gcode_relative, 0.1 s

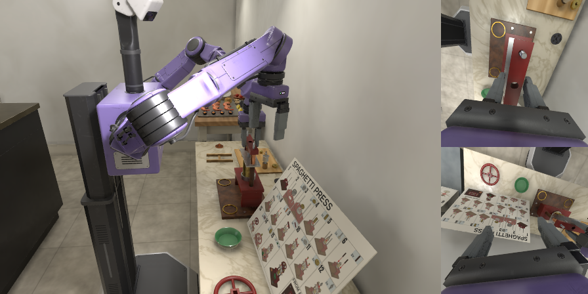R 438 -312 412, 0 0 -100, -41 91 0, 94. L 465 -42 251, 1 0 -100, 100 -2 1, 40. Base. Camera 229 -991 673, 12 90 -41, 99 -12 1

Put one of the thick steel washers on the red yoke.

T2 G91 G1 X-0.1 Y0.9 Z6.7
